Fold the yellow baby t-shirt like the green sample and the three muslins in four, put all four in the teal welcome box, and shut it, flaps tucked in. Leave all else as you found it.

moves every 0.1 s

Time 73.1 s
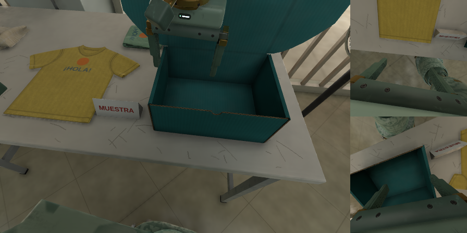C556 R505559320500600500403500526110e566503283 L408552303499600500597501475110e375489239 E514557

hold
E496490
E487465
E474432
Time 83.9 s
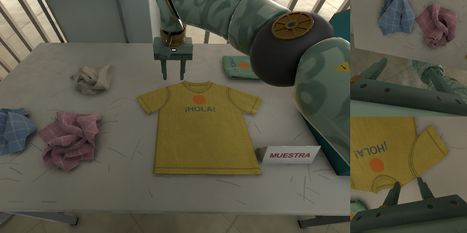C552 R499589362500600500400500501046e537529300 L396557278507600501600493499110e375493208 E500552

L516518507501499486500e484523507
L520521509501500483500e481530510
L525524511500500481500e480534513
L532525512500500480500e481537517
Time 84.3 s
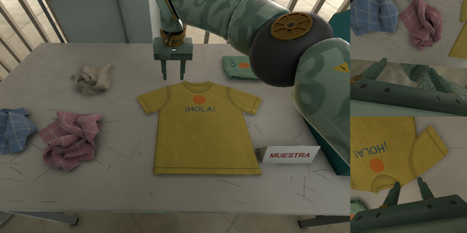C552 R499589362500600500400500501046e537529300 L405568283534594501594466500110e367506213 E500552

L538525513499501478500e483541522
L544525513498501477500e485544525
L551524513497502476500e488547529
L558522512497504476500e492549535
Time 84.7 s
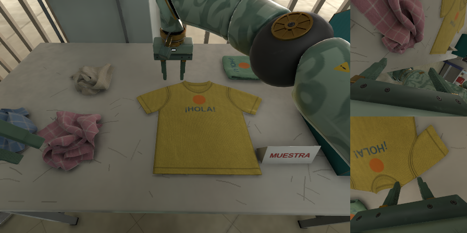C552 R499589362500600500400500501046e537529300 L423578288561579497580439500110e360525224 E500552

L563519509495505476500
L568516505494505477500
L570511501492506481500e511543547
L567502498490508490500e517534554
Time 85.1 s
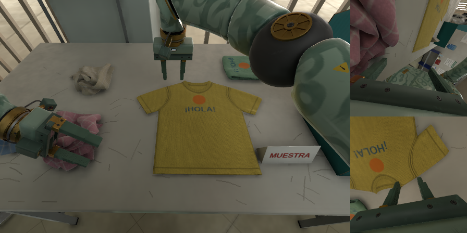C552 R499589362500600500400500501046e537529300 L456586291583553481554416502110e362546243 E500552

L560493496490510501500e524522560
L554490494491511509500e530511562
L550490492493510514500e536498563
L545492490496509518500e540488560
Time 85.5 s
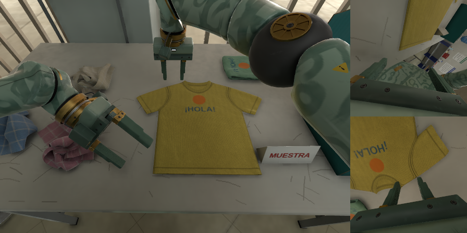C552 R499589362500600500400500501046e536529300 L479582288570560462566425504110e375552271 E500552

L538495489500507521500e543478555
L532498490503505523500e545470548
L526500492506502524500
L521502494509500523500
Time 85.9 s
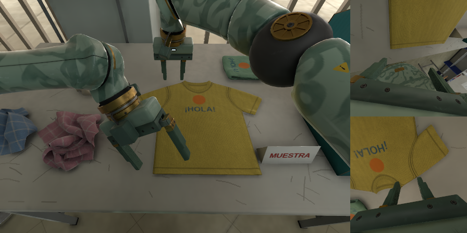C552 R499589362500600500400500501046e536529300 L493582284542582462588453496110e396540292 E500552

L515504497511499522500
L510504500513497521500
L507503503514496519500
L505503504513496516500
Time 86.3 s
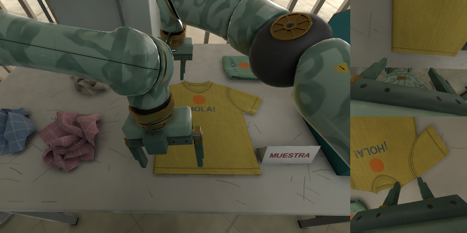C552 R499589362500600500400500501046e536529300 L497583285516597481598483494110e415523300 E500552

L502502505513496513500
L501501506512496510500
L500501505510497508500
L500500504507497506500
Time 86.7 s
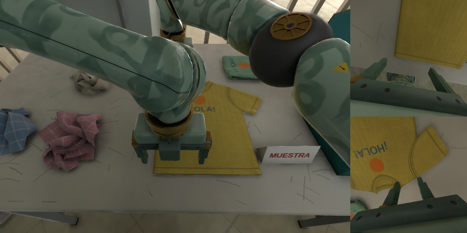C552 R499589362500600500400500501046e536529300 L498584287502600497600498498110e427512300 E500552

L500500503504498503500
L500499501502500501500
hold
hold
hold
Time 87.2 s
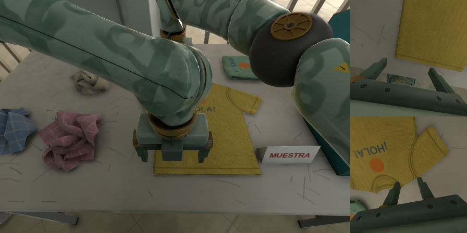C552 R499589362500600500400500501046e536529300 L498584288500600500600500499110e429510300 E500552

hold
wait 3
R502505500 L501511499500500500468
R504511501 L503522500500499500460
R505513503 L504526501500499500460
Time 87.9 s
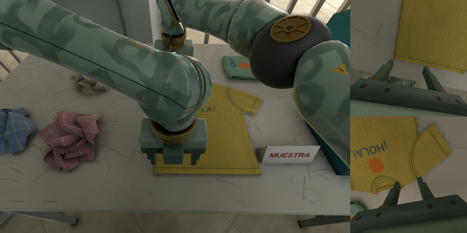C552 R499592362500600500400500501046e537530301 L498589288500600500600500499070e430513301 E500552

R503507502 L504523500501500500475
L502514499
hold
hold
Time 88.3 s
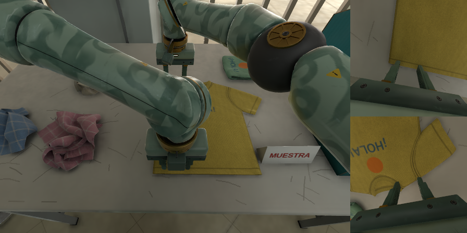C552 R500594363500600500400500501046e537532300 L499596288500600500600500499045e433518302 E500552

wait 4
R500498499
hold
hold
hold
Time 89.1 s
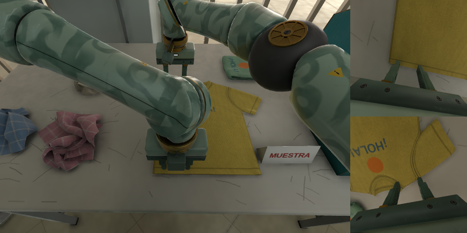C552 R500593363500600500400500501046e537531301 L499596288500600501600500499045e432518302 E500552

R500501499 L500500500
R500502499 L500502500
R500503500 L500503499
R500504500 L500503499
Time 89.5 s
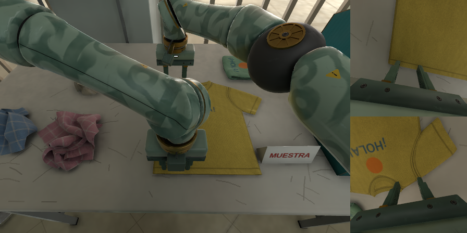C552 R500595363500600500400500501046e537532300 L499597288500600500600500499045e433518302 E500552

R500504499 L500502500
R500503499 L500502500
R500503500 L500503499
R500504500 L500503499
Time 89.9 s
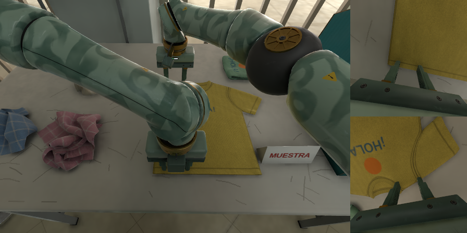C552 R500597363500600500400500501046e537533300 L499598288500600500600500499045e433519303 E500552

R500504499 L500503499499500500500
R500504499 L500503500
R500503500 L500503500
R500503500 L500502500
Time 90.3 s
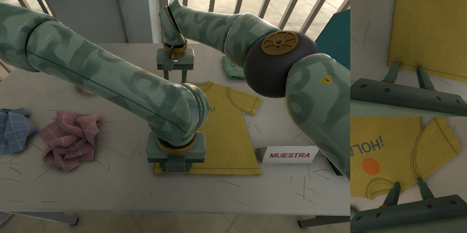C552 R500598363500600500400500501046e536535300 L499600288500600499600500499045e433520303 E500552

R500504499 L500502499
R500504499 L500503499
R500503500 L500503500
R500503500 L500503500
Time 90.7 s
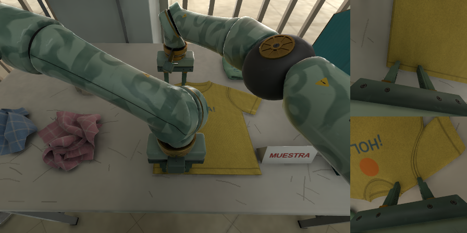C552 R500600363500600500400500501046e536536300 L499601288500600500600500499045e433521303 E500552

R499504499 L500503499
R500499500 L500499500
R500498499500500500497
R500499499500500500490
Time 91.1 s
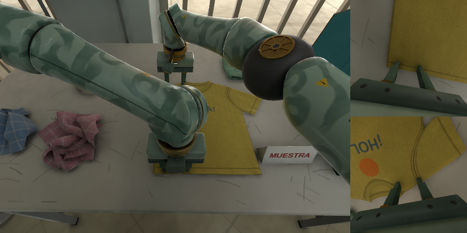C552 R500601363500600500400500501036e536536300 L499601288500600499600500499045e433521303 E500552

R500499499500500500505 L500500499
R500499500500500500510
R500499500
R500499499500500500497
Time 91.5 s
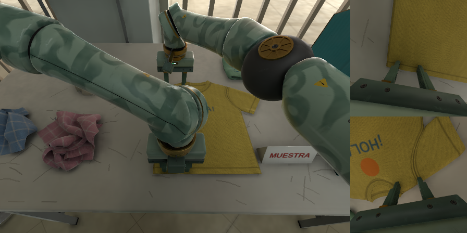C552 R500600363500600500400500501043e536536300 L499601288500600500600500499045e433521303 E500552

hold
hold
hold
R499501500 L499501499
R499502500 L499502499
